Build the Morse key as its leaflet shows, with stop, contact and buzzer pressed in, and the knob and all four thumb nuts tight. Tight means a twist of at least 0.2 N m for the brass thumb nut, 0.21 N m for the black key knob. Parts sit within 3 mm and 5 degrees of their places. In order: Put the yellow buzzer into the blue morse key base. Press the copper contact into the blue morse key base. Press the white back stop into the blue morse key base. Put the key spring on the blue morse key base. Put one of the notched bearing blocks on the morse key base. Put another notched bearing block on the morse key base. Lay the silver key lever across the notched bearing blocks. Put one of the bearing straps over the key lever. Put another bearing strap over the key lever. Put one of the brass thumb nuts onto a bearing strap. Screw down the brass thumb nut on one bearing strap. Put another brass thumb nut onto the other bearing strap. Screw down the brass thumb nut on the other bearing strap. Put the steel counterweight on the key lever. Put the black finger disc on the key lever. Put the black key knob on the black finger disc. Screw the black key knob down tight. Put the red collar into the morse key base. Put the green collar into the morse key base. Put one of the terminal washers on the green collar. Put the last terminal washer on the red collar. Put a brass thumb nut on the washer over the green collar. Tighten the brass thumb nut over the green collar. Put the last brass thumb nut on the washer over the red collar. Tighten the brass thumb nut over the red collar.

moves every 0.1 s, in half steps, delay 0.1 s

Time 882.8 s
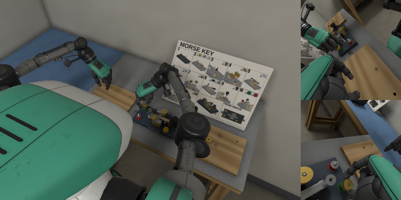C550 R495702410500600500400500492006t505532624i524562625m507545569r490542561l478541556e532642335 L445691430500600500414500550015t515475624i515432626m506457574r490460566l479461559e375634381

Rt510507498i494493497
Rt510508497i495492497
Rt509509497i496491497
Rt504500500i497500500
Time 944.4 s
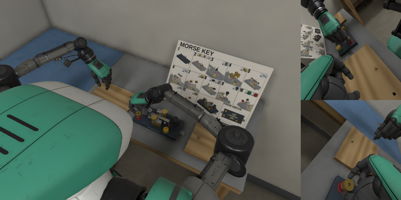C550 R488702397500600500414500551016t509525624i522568625m506545570r490541562l478541556e558638320 L444691430500600500414500550015t515475624i515432626m506457574r490460566l479461559e374635381

Rt490508500i510492500
Rt498509499i502492499
Rt505510499i496490498
Rt508510499i494490498
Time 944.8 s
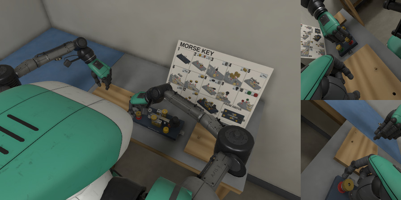C550 R488702397500600500414500551002t500534624i530558625m506545570r490541562l478541556e558638320 L444691430500600500414500550015t515475624i515432626m506457574r490460566l479461559e374635381

Rt509506500i495493498
Ri495494498
Rt510506499i495494497
Rt510506498i494494497
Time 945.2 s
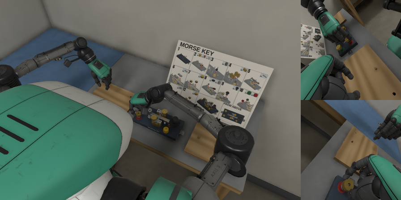C550 R488702397500600500414500551004t503533625i527559625m506545570r490541562l478541556e558638320 L444691430500600500414500550015t515475624i515432626m506457574r490460566l479461559e374635381

Rt511506498i494494497
Rt511507497i493493497
Rt511509497i494492497
Rt510510497i496491497
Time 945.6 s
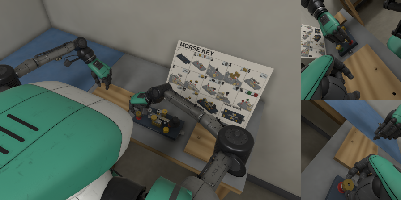C550 R488702397500600500414500551010t511529624i518563625m506545570r490541562l478541556e558638320 L444691430500600500414500550015t515475624i515432626m506457574r490460566l479461559e374635381

Ri498491497
Rt503500500i498501500
Rt502496500i499504500
Ri499505500
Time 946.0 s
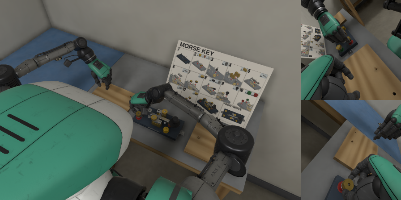C550 R488702397500600500414500551013t515527624i515565625m507545570r490541562l478541556e558638320 L444691430500600500414500550015t515475624i515432626m506457574r490460566l479461559e374635381

Rt497497500i504503500
Rt489501500i510500500
Rt484505500i514495500
Rt486508499i513493499
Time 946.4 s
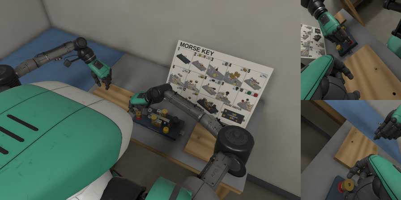C550 R488702397500600500414500551014t506526625i525567625m506545570r490541562l478541556e558638320 L444691430500600500414500550015t515475624i515432626m506457574r490460566l479461559e374635381

Rt494509499i505492499
Rt503509499i498491498
Rt508510499i494490498
Rt509507500
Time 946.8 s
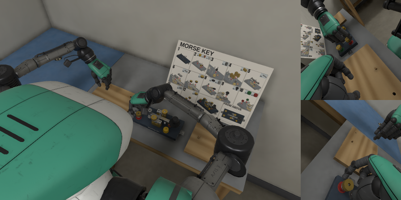C550 R488702397500600500414500551001t501535624i529558624m506545570r490541562l478541556e558638320 L444691430500600500414500550015t515475624i515432626m506457574r490460566l479461559e374635381

Rt509506500i496494499
Rt509505499i495494498
Rt510506499i494494498
Rt511506498i494494497
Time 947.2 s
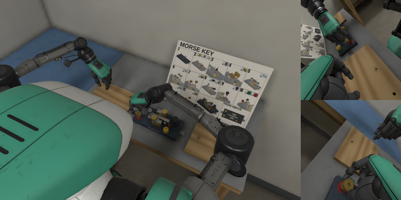C550 R488702397500600500414500551005t504532624i526560626m506545570r490541562l478541556e558638320 L444691430500600500414500550015t515475624i515432626m506457574r490460566l479461559e374635381

Rt512507498i494494497
Rt511508497i494493497
Rt510509497i494492497
Rt509510497
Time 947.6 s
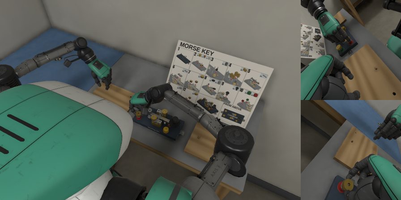C550 R488702397500600500414500551010t512529624i518563625m506545570r490541562l478541556e558638320 L444691430500600500414500550015t515475624i515432626m506457574r490460566l479461559e374635381

Rt505500500i498501500
Rt503498500i499503500
Rt502496500i499505500
Rt499497500i501503500
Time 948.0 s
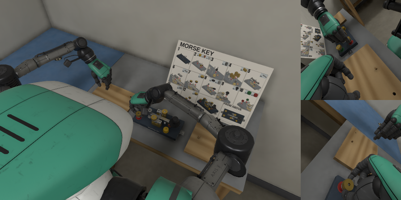C550 R488702397500600500414500551014t516526624i515567625m507545570r490541562l478541556e558638320 L444691430500600500414500550015t515475624i515432626m506457574r490460566l479461559e374635381

R500500500t492499500i508501500
Rt485504500i513496500
Rt484507500i514493500
Rt491508499i508493499
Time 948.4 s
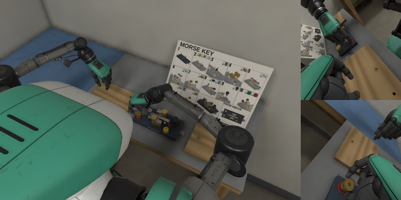C550 R488702397500600500414500551012t502528625i528565625m506545570r490541562l478541556e558638320 L444691430500600500414500550015t515475624i515432626m506457574r490460566l479461559e374635381

Rt500509499i501492499
Rt506510499i495490498
Rt508510499i494490498
Rt509506500i495494498
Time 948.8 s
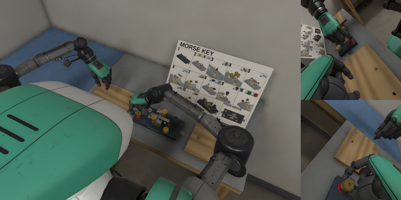C550 R488702397500600500414500551001t501535624i529558625m506545570r490541562l478541556e558638320 L444691430500600500414500550015t515475624i515432626m506457574r490460566l479461559e374635381

hold
Rt510506499i495495497
Rt511506498i495494497
Rt511506497i493494497
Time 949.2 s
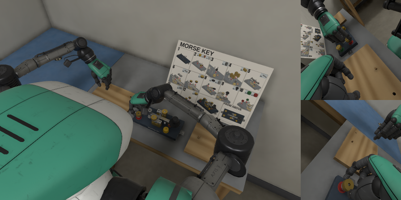C550 R488702397500600500414500551005t505532624i525561625m506545570r490541562l478541556e558638320 L444691430500600500414500550015t515475624i515432626m506457574r490460566l479461559e374635381

Rt511507497i493493497
Rt511509497i494492497
Rt509510497i496491497
Rt508511498
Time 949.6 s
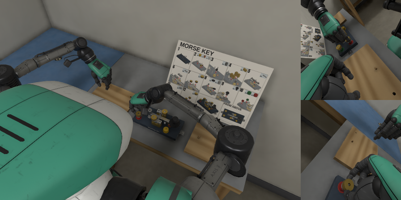C550 R488702397500600500414500551010t513529624i516563625m506545570r490541562l478541556e558638320 L444691430500600500414500550015t515475624i515432626m506457574r490460566l479461559e374635381

Rt503499500i498502500
Rt502496500i499505500
Rt501496499
Rt495498500i505503500
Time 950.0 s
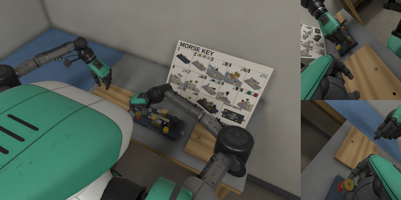C550 R488702397500600500414500551015t516525624i515567625m507545570r490541562l478541556e558638320 L444691430500600500414500550015t515475624i515432626m506457574r490460566l479461559e374635381

Rt488502500i512499500
Rt484506500i515494500
Rt488508500i511492500
Rt496508500i504492500
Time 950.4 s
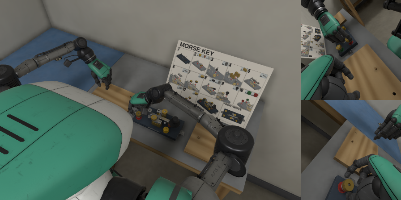C550 R488702397500600500414500551009t500530624i530563625m506545570r490541562l478541556e558638320 L444691430500600500414500550015t515475624i515432626m506457574r490460566l479461559e374635381

Rt504510499i497491498
Rt508510499i494490497
Rt509507500i495493498
Ri495494498
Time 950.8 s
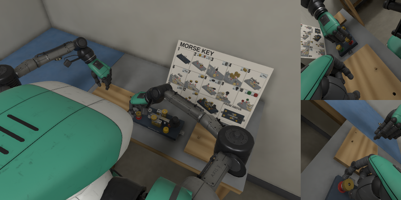C550 R488702397500600500414500551002t501534624i529558625m506545570r490541562l478541556e558638320 L444691430500600500414500550015t515475624i515432626m506457574r490460566l479461559e374635381

Rt509506499i495494498
Rt510506498i494494497
Rt511506498i494494497
Rt511507497i493494497
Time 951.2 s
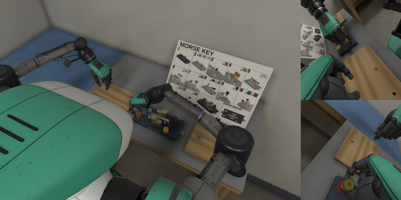C550 R488702397500600500414500551007t506531624i524561625m506545570r490541562l478541556e558638320 L444691430500600500414500550015t515475624i515432626m506457574r490460566l479461559e374635381

Rt511508497i494493497
Rt510510497i495492497
Rt508510497
Rt504500500i498501500
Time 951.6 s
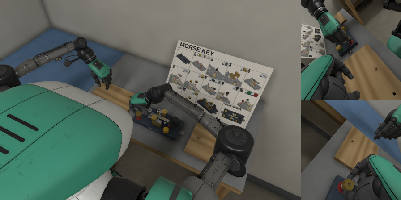C550 R488702397500600500414500551010t514529624i516564625m506545570r490541562l478541556e558638320 L444691430500600500414500550015t515475624i515432626m506457574r490460566l479461559e374635381

Rt503497499i499504500
Rt502496500i499505500
Rt497497500i502503500
Rt490500500i509500500
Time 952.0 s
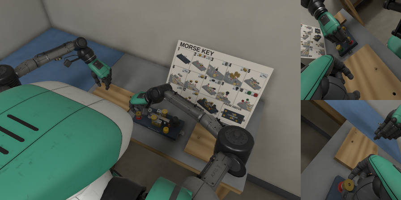C550 R488702397500600500414500551016t516525624i515568625m507545570r490541562l478541556e558638320 L444691430500600500414500550015t515475624i515432626m506457574r490460566l479461559e374635381

Rt485505500i514496500
Rt485508500i513493500
Rt493508500i507492500
Rt501509500i499491499
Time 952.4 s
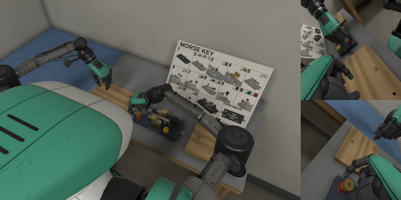C550 R488702397500600500414500551007t499531624i531562625m506545570r490541562l478541556e558638320 L444691430500600500414500550015t515475624i515432626m506457574r490460566l479461559e374635381

Rt507510499i494490498
Rt508510498i494491497
Rt509506499i496494498
Rt510505499i496494497
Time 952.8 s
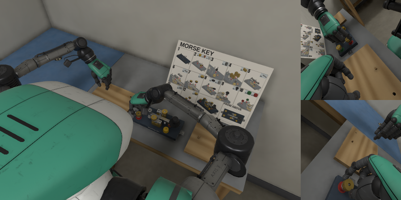C550 R488702397500600500414500551002t501535624i528558625m506545570r490541562l478541556e558638320 L444691430500600500414500550015t515475624i515432626m506457574r490460566l479461559e374635381

Rt510505499i495494497
Rt511506498i494494497
Rt511507498i493494497
Rt511508497i493493497
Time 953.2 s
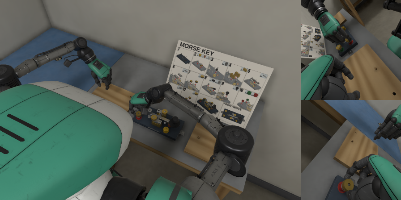C550 R488702397500600500414500551007t507531624i523562625m506545570r490541562l478541556e558638320 L444691430500600500414500550015t515475624i515432626m506457574r490460566l479461559e374635381

Rt510509497i494492497
Rt509510497
Ri499491498
Rt503498500i499503500
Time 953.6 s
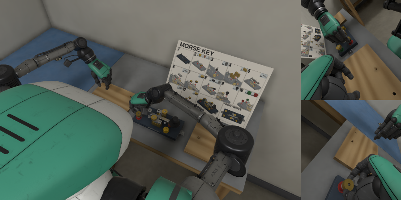C550 R488702397500600500414500551010t515529624i516564625m506545570r490541562l478541556e558638320 L444691430500600500414500550015t515475624i515432626m506457574r490460566l479461559e374635381

Rt502496500i499505500
Rt500496500i500504500
Rt493498500i506502500
Rt486502500i512497500
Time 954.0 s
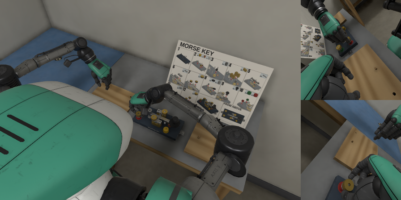C550 R488702397500600500414500551016t514525624i517568625m507545570r490541562l478541556e558638320 L444691430500600500414500550015t515475624i515432626m506457574r490460566l479461559e374635381

Rt484507500i514494500
Rt490509500i510492500
Rt498509499i502492499
Rt505510499i496490498
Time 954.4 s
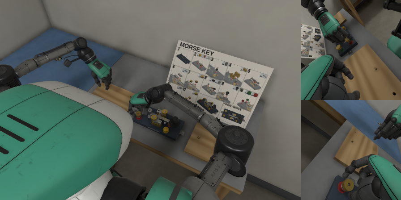C550 R488702397500600500414500551004t499533624i531560625m506545570r490541562l478541556e558638320 L444691430500600500414500550015t515475624i515432626m506457574r490460566l479461559e374635381

Rt508510499i494490498
Rt509506500i495493498
Rt509505500
Rt510505499i495494497
